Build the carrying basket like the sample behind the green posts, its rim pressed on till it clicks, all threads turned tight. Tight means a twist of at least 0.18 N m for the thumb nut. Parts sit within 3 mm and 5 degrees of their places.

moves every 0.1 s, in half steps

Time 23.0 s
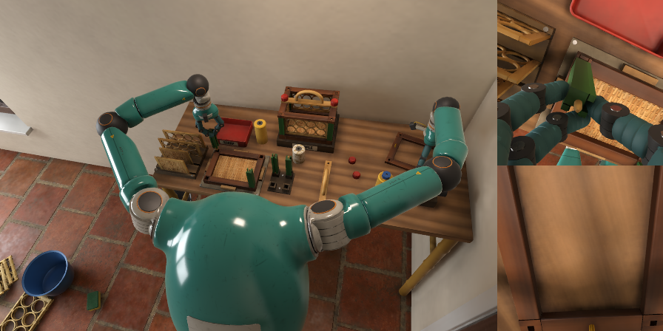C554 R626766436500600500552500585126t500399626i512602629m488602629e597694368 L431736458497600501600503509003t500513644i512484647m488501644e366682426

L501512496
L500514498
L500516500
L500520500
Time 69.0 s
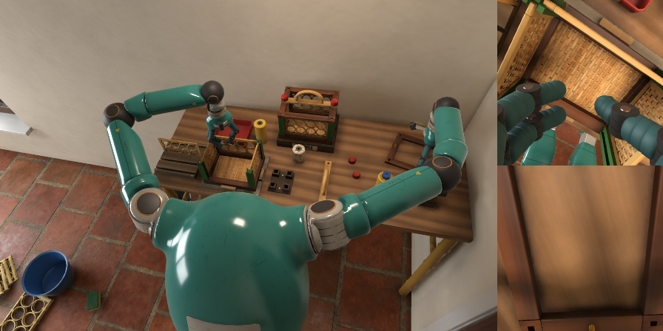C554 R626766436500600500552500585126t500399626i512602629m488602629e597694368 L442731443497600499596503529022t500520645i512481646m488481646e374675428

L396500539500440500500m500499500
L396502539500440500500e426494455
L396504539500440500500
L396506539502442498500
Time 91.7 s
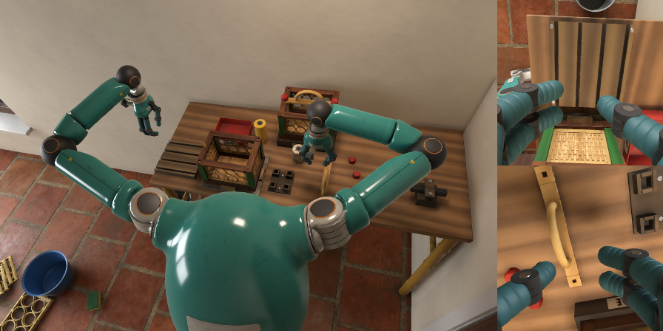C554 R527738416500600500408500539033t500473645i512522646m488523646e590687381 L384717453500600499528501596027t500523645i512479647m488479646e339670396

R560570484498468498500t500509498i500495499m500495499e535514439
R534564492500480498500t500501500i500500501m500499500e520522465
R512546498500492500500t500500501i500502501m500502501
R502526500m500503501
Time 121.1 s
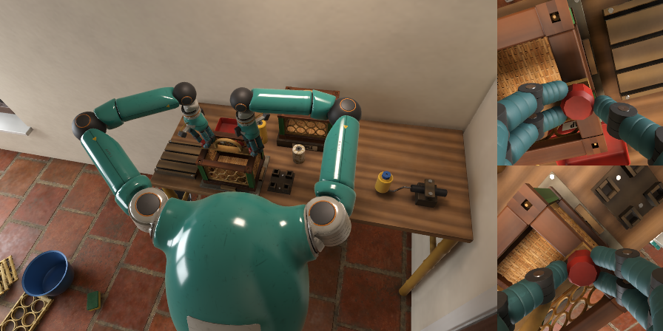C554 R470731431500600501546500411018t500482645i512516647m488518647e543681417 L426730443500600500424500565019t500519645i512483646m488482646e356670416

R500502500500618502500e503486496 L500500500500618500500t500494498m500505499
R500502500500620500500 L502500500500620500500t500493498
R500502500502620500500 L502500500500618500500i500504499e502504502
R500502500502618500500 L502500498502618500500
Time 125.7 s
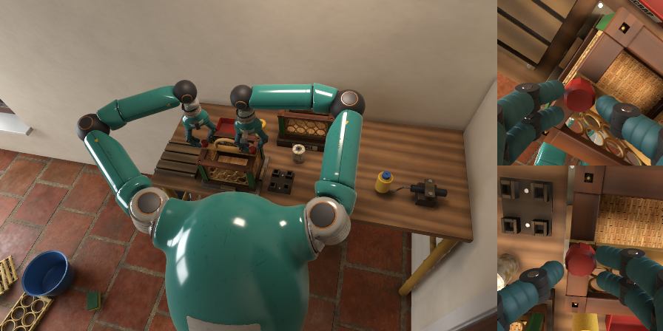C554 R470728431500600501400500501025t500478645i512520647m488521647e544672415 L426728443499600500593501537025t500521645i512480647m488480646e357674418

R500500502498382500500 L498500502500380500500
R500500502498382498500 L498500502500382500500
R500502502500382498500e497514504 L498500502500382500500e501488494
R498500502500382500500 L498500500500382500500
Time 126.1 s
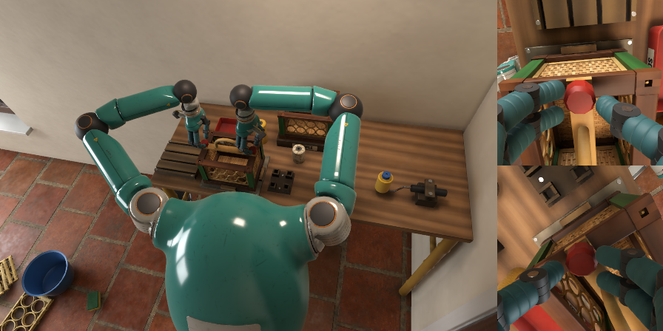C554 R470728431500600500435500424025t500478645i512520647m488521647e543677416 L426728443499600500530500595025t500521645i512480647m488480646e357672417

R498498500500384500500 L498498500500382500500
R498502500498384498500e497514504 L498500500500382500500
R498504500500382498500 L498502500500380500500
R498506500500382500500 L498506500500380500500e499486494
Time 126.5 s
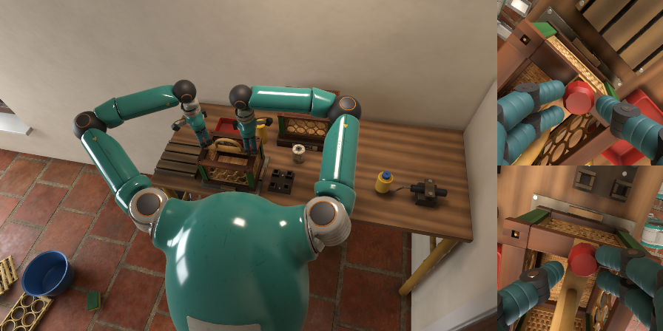C554 R470728431500600501516501401025t500478645i512520647m488521647e543680417 L425728443499600500446500584025t500521645i512480647m488480646e357670416

R498508498498382500500e497516504 L498508500500382500500
R498508500498386498500e500512502 L500508498500386500500
R498506500500402500500 L500506498500402498500
R500510498500424500500 L500510498500422498500
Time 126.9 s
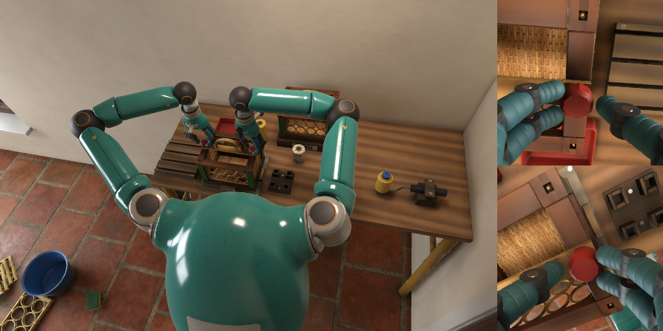C554 R469730431500600500583500444026t500478645i512521647m488521647e542683417 L425730443500600500402500518025t500521645i512480647m488479647e357667415

R500506500500456500500 L498506500500456500500
hold
L500500500500498500500
hold
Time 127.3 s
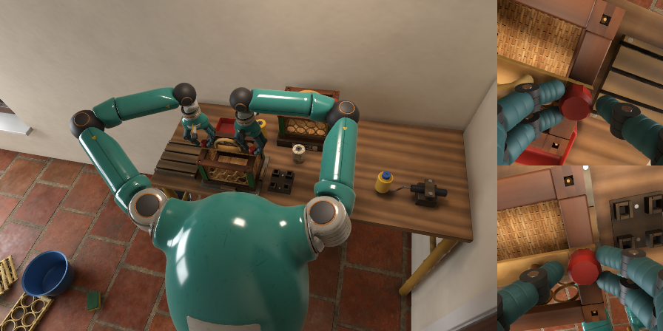C554 R469731431500600500592500461026t500478645i512521647m488521647e542685417 L425731443500600500400500498025t500521645i512480647m488479647e357667415

Rm500499500 Lm500501500
Rt500504500i500495500m500495500 Lt500497500i500504500m500504500
R500498500500506500500t500505500i500494500m500494500 L500500500500506500500t500496500i500505500m500505500
R500498500500518500500t500505500i500499500m500500499 L500500500500516500500t500496500i500505500m500501500
R500500500500538500500t500502500m500501499 L500500502500538500500t500499501i500500499m500499500
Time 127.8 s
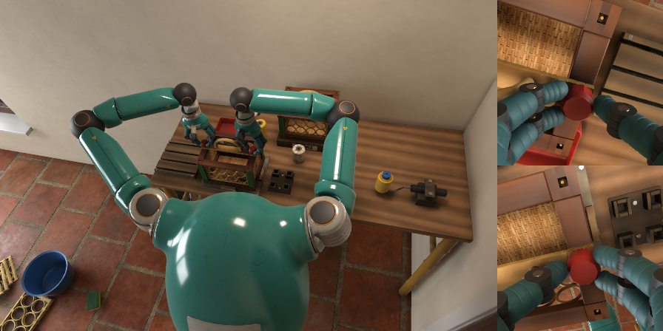C554 R469731431500600500588500452021t500482646i512519647m488520647e543684417 L426731443500600500400500507020t500519645i512482647m488480647e357668415

R500500502500560500500t500503498i500496498m500495498 L500500502500562500500t500498499i500502499m500504499
R502500502500586500500t500506497i500492497m500491498e500486498 L500500502500588500500t500495498i500505498m500507498
R502500500502606500500i500492498 L500500500500606500500i500506498
R500498500502614500500 L500500500500616500500t500494498i500506498
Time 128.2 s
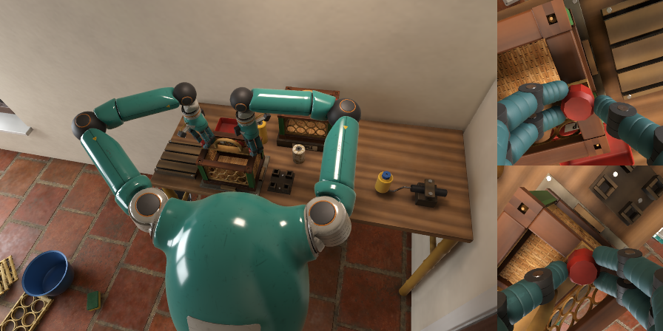C554 R470731431500600500539500408019t500482645i512518647m488518647e543682417 L426731443500600500427500568020t500519645i512483646m488482647e356670416

R500498500500618500500t500507498 L502500500500618500500e501508504
R500500500500618502500i500493498 L502500500502618500500i500505499
R500498500502618500500t500508497i500492497e507482495 L502498500502618500500i500504499
R500498500502616500500m500493498 L502500498500618500500
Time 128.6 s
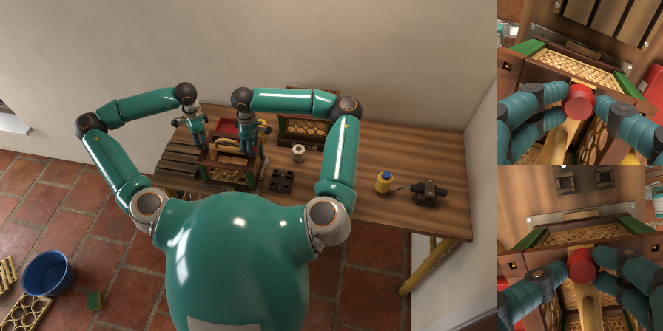C554 R470731431500600500455500411019t500482645i512518647m488518647e544680416 L426731443500600500505500600019t500519645i512483646m488482647e356672417

R500500500502616500500t500509497 L502500498500618500500e504504503
R500498500502616502500e505482495 L502500498500616500500t500492497i500505499
R500498500502616502500 L501500496500616500500t500491496m500506498
R498498500500616500500 L501500496500618500500i500506498
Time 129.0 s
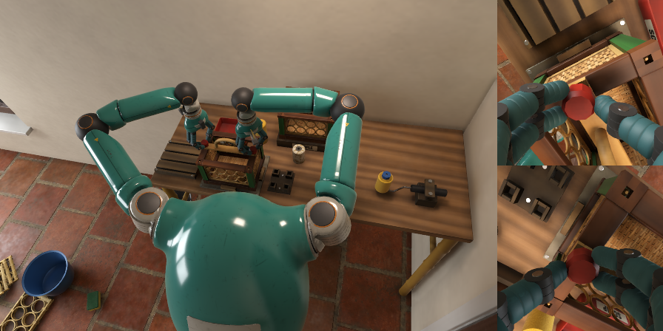C554 R471731431500600500403500475019t500482645i512517647m488517647e544676415 L426731443500600500580500561019t500519645i512483647m488483646e357673417

R498500498500616500500e499480496 L501500496500618500500t500491497
R498498498502616500500 L501500496500618500500
R498498498502616502500 L501500496500618500500
R496498499500616502500e499480496 L499500496500618500500e500506498
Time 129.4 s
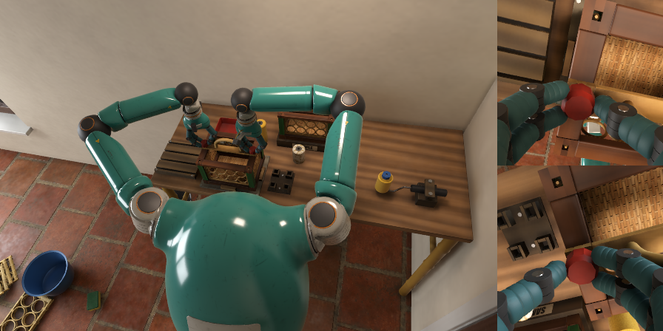C554 R470731430500600500418500557019t500481646i512517646m488517646e544673415 L426731443500600500598500478019t500519645i512483646m488483646e357676418

R496500499500618502500 L499500496500618500500
R496498499502618500500 L499500496500618500500
R496498499502616500500i500494498m500495498e497476493 L497500495500618500500
R496498499502616502500 L497500495500618500500e496508499
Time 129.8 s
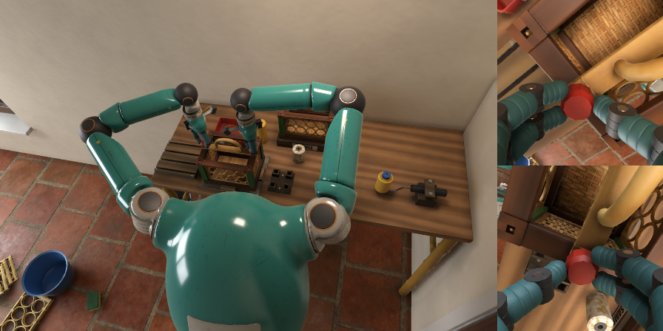C554 R470731430500600500490500600019t500481646i512517646m488517647e543668413 L426731443500600500546500411019t500518645i512483646m488482646e356678418

R496500499500616502500 L496500497500616500500
R496500501500616500500 L496500497500618500500e498506500
R496498501500616500500 L496500499500618500500
R496498501502618500500 L496500499500618500500
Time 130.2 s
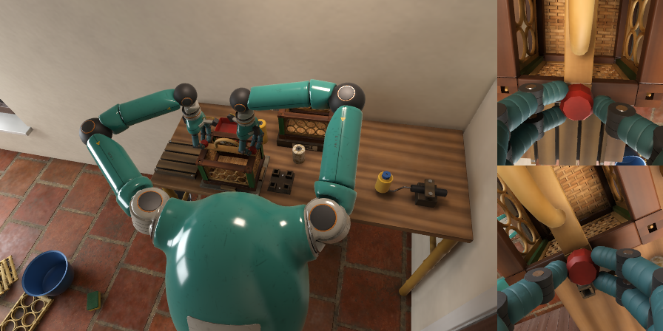C554 R470731430500600500569500572019t500482645i512517646m488518647e542664412 L426731442500600500462500408019t500518645i512483646m488482647e356680418

R498500502502614500500e493474491 L496500499500614500500e498506500
R497500504502596502500 L498500500500598500500
R498498502502576502500 L498500500500576500500
R498498502500544500500 L498500500500542500500
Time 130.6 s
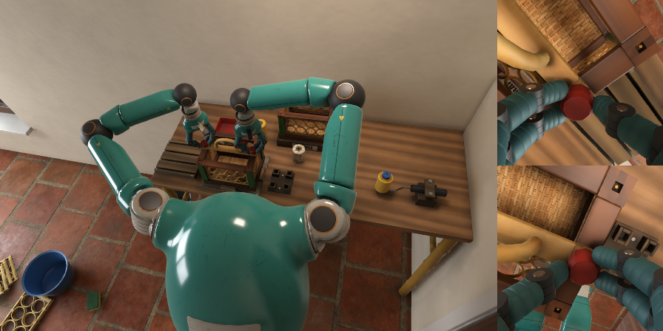C554 R470731430500600500599500515019t500483645i512518647m488518647e541660411 L426731443500600500414500450019t500518645i512483646m488482647e356681419

Rm500492498 L498500500500516500500
hold
hold
R500496502t500506498i500494499m500494499 Lt500494498i500505499m500505499
R498494502500494500500t500502499i500498499m500498499 L498496500498492500500t500498499i500502499m500502499
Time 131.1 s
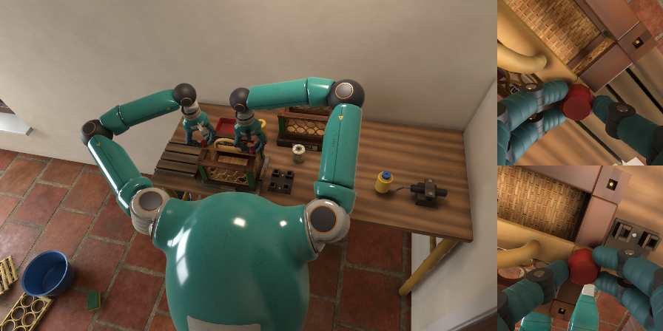C554 R469731430500600500599500513019t500483645i512518647m488519647e541659411 L426731443500600500412500452019t500518645i512482647m488482647e355681419

R498492502500468500500t500499500i500501500m500501500 L498492500498468502500t500501500i500499500m500499500
R500490500500440500500t500498500i500502500m500502500e504504501 L500490498500440502500t500502500i500498500m500498500
R500488498500412500500t500497500i500502500m500502500e506510503 L502490498500412500500t500502500
R500490498500392500500e507516505 L500490498500392500500
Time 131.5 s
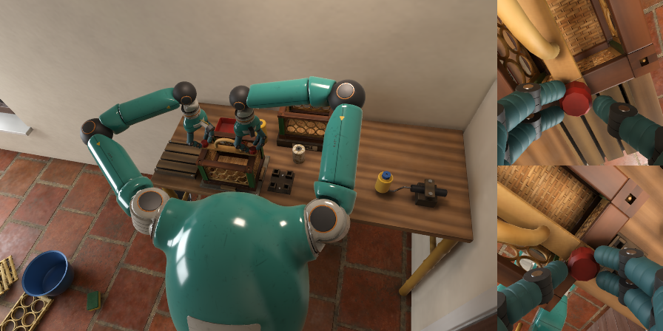C554 R469729431500600500586500551023t500481645i512520647m488521647e542661411 L426729442500600499439499421023t500519645i512480647m488479647e356680419

R502496498500384500500t500498500m500500499e507522507 L500494500500384500500
R504500499500382498500 L502498500500382500500t500501500i500499500
R502502498498382498500 L504502501500382500500
R502500500498382498500e503520507 L504498501500380500500t500501500e502486498
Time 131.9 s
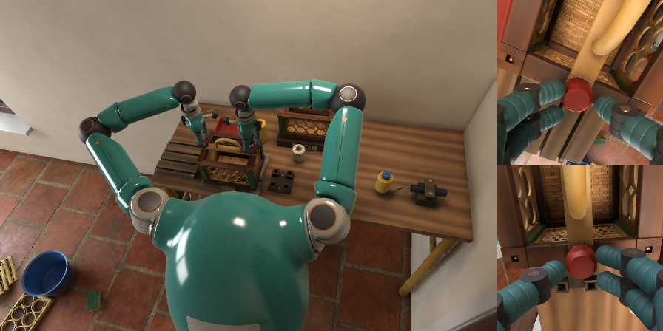C554 R470728430500600500517500599025t500479645i512521647m488521646e543666413 L426728442500600500520500402024t500521645i512480647m488479647e356678418

R502502500500382500500 L502500500500380500500
R502500500500382500500 L502498502500382500500
R502500500498382500500 L502500502498382500500e502488500
R502500502498382498500e501514504 L502500502498380500500
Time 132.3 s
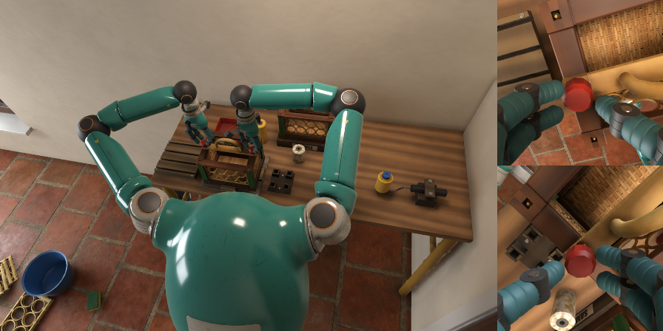C554 R470728430500600500435500576025t500479645i512521647m488521646e544671414 L426728442500600499588500453025t500521645i512479647m488479647e356675418

R502500502500382498500 L500500502500380500500
R500500502500382500500 L500500502500382502500
R500500502500382500500 L500500502500382502500e502488498
R500502502500382500500 L500500502500382500500
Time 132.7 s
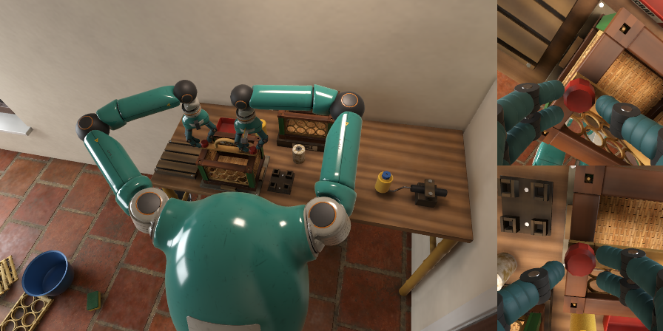C554 R470728431500600500400500499025t500479645i512521647m488521646e544675415 L426729443499600499592501539025t500521645i512479647m488479647e357673417

R500500502500382498500 L498498502500382500500
R498502500498382498500e495514505 L498502502498380500500e501488496
R498500502498382500500 L498500502500380500500
R500500502500382500500 L498498502500382500500
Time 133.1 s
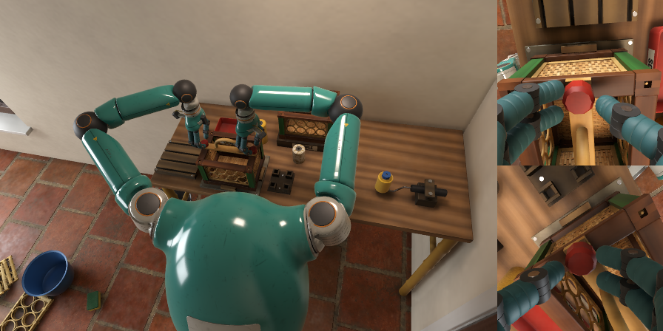C554 R470728431500600500436500423025t500479645i512521647m488521646e543678416 L426729443500600499529501596025t500521645i512479647m488479647e357671416

R500500500500382500500 L498498500500382500500
R498500500500382498500e495510503 L498500500500382502500e501488496
R496504499500382498500 L498504500500380502500
R498504500500382500500 L498506498500380500500
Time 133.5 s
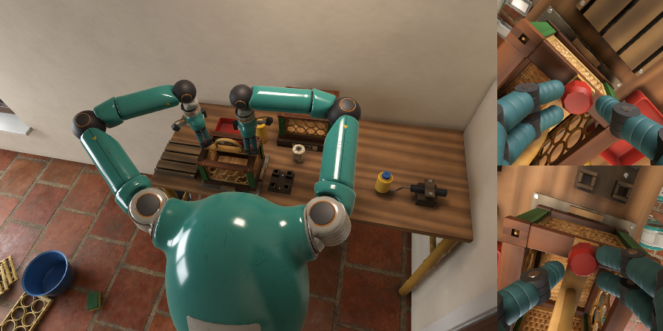C554 R470728431500600500518500402025t500479645i512521647m488521646e543682417 L425729443499600500444500583025t500521645i512479647m488479647e357669416

R498508500498382500500e498514502 L498508498500382500500e499490494
R498508500498386500500 L498508498500384500500e503488496
R498508498500402500500 L500508498500400500500e500494498
R500508498500424500500 L500508498498424500500e502498500
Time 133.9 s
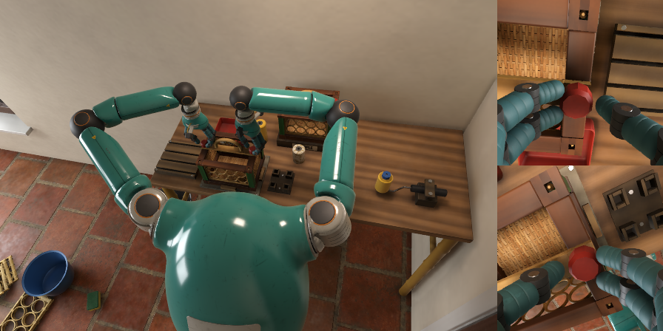C554 R469730431500600500584500446025t500479645i512521647m488521646e542685417 L425730443499600500401499516025t500521645i512479647m488479647e357667415

R500504500500456500500 L500504500500456500500m500501500
R500502500500484500500
hold
hold
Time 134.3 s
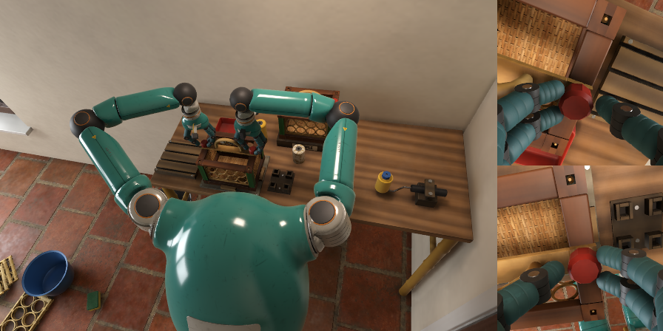C554 R469731431500600500593500463025t500479645i512521647m488521646e542686418 L425731443499600500400499496025t500521645i512479647m488479647e357667415

R500502502500508500500t500504500i500495499m500496500 L500500500500508498500t500497501i500505500m500505500
R502502502500518498500t500505500i500494499 L500500500500518498500t500496501m500506500
R502500500500540498500t500505500i500494500m500501500 L500500500500540498500t500495500i500506500m500501500
R500500500502562500500t500501500i500499500m500499500 L500500502500564500500t500498499i500502499m500502499
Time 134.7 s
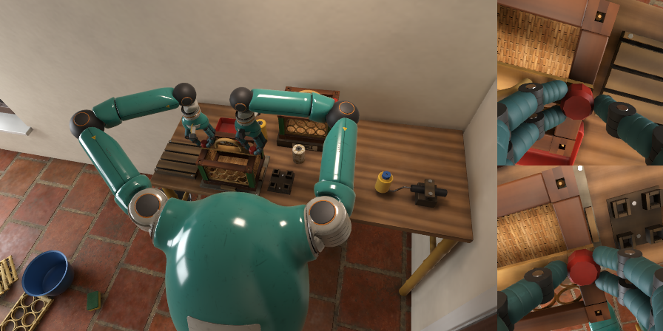C554 R470731431501600500586500450021t500482646i512518647m488520647e542685417 L426731443501600500401501512020t500519646i512482647m488481648e356667415

R500500502502588500500t500504498i500498499m500496499 L500500502500588500500t500495498i500504498m500505498
R500500500500606500500t500506497i500496498m500493498e502488498 L500500502502606500500t500493497i500506497m500508497e500506502
R500500500500614502500m500494498 L500500500502616500500i500506498m500507498
R500500500502618502500t500505498 L500500500502618500500
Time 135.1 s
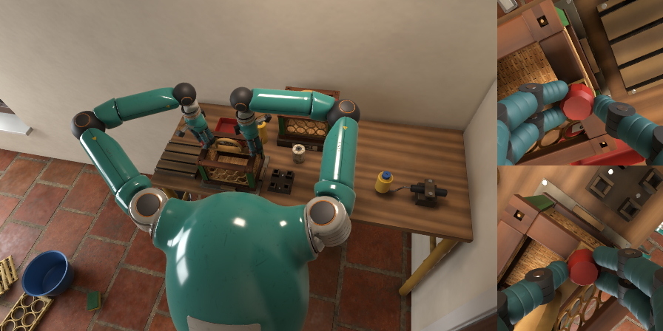C554 R470731431500600500531500405019t500483645i512518647m488519646e543683417 L426731443501600500434500575019t500518646i512483647m488482647e356669415

R500498500502618500500t500505498i500495498e503484496 L502500500500618500500
R500498500502618500500t500506498 L502500500500618500500t500492497
R500500500502616500500t500507497i500494498m500494498 L500500500502618500500t500493498m500505499e502504502
R500500500502616500500t500508497 L500500498502618500500
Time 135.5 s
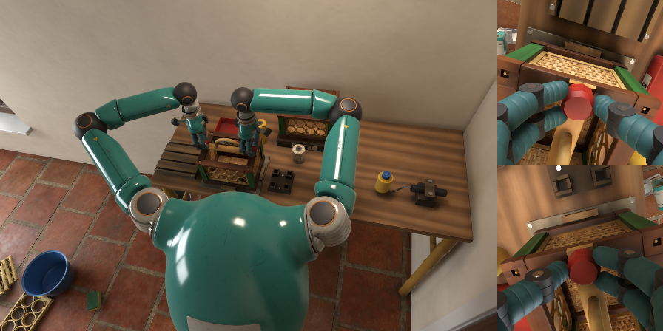C554 R471731431501600500447500415019t500483645i512518646m488519646e544681416 L426731443500600500516500599019t500518646i512483646m488483647e356671416

R498498500502616500500e498484498 L500500498502618500500
R498498500502618502500 L500500498500618500500i500504499
R498498500502618502500 L500500498500618500500t500491497i500505499m500505498
R498500502502618500500e501480496 L500500498500618500500t500492497i500504499e497504504
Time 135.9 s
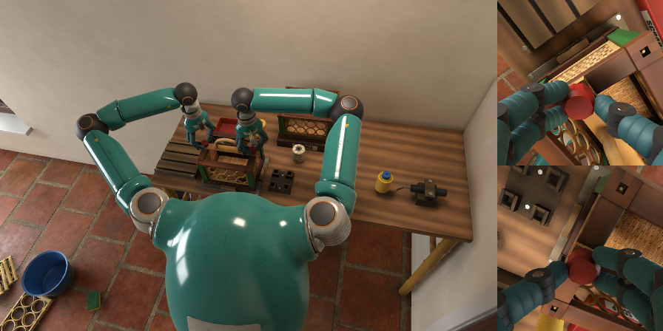C554 R471731430500600500401500486019t500482645i512518646m488518646e544678416 L426731443500600500586500551019t500519646i512483647m488483647e356674417

R498498502502616500500 L501500496502616498500t500491496i500505498
R498498500502618502500 L499500496502618498500t500490496i500506498m500506498
R496498499502616502500e499482496 L498500498500618500500
R496498501502618500500 L498500498500618500500
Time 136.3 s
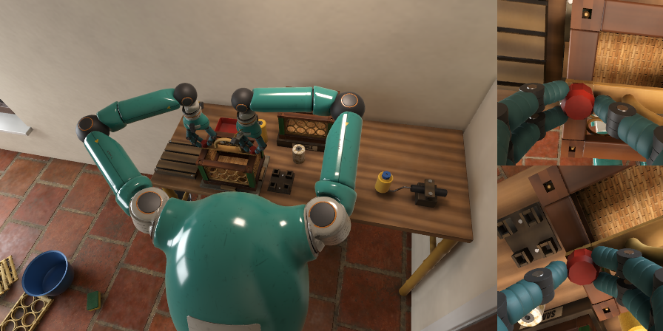C554 R471731430500600500424500565019t500482645i512517646m488518646e544674415 L426731443500600500595499468018t500518645i512483647m488483647e356675417

R496498501502618500500 L499500496502618500500e496504499
R496498501502616502500 L496500497502618500500
R498498502502616502500e497476493 L496500497500618500500
R498500502502618500500 L496500497500618500500
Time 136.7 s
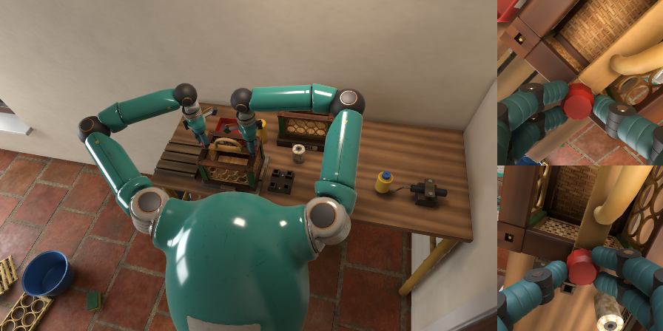C554 R470731430500600500501500600019t500482645i512517646m488518646e543670414 L426731442500600500536500407018t500518645i512483647m488483647e356677418

R496498501502618500500 L496500497502618500500
R498498502502616500500e497476493 L496500499502618500500
R498498502502618502500 L496500499500618500500e498504500
R498498502502614502500 L496500499500614500500
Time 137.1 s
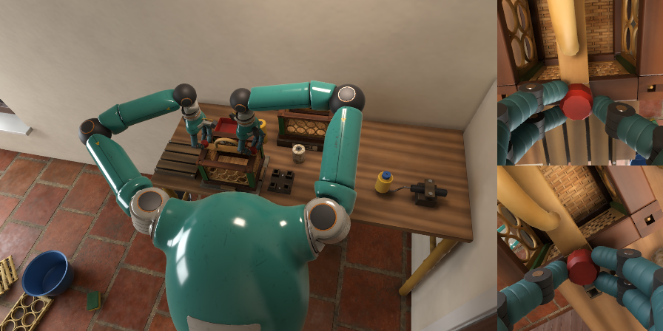C554 R470731430500600500577500564019t500482645i512517646m488518646e542665413 L426731442501600500452500412018t500517645i512482647m488482647e355679418

R498498502500598500500 L498500502500598500500
R498498502500576500500 L498500500500576500500t500492497i500508497m500508497
R498498502500544500500 L498500500500544500500t500493498i500507498m500507498
Lt500494498
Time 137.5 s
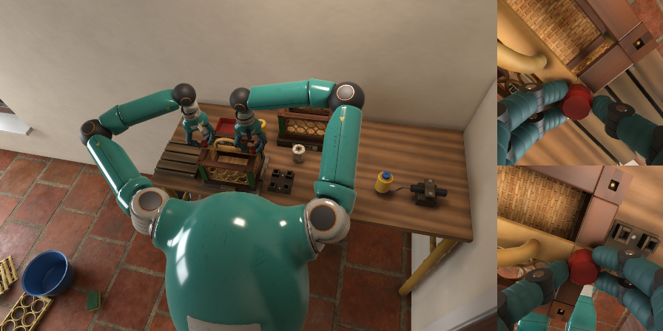C554 R470731431500600500599500513019t500483645i512518646m488519646e542663412 L425731443501600500412500452018t500517645i512482647m488482647e355681418

Lt500493498
Lt500492497
Rt500506498i500495499m500495499 Lt500494498i500506498m500506498
R500496500t500502500i500498500m500498500 Lt500498499i500502499m500502499
R500494500502494500500t500499500i500501500m500501500 L498498498502494502500t500501500i500499500m500499500
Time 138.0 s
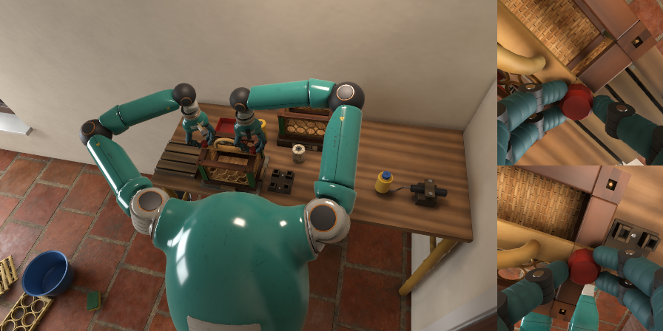C554 R470731431500600500599500513020t500482645i512518647m488520647e542663412 L425731443500600500412500452020t500518645i512481647m488481647e355681418

R498492500502470500500t500498500i500501500m500501500 L498492498502468502500t500502500i500498500m500498500
R498490498500442500500e504504501 L500490498500440500500t500503500i500498500m500498500
R500490498498412500500e502508500 L500488500500412500500
R502492498498392498500t500499500e506512503 L502490500500392500500e499482496
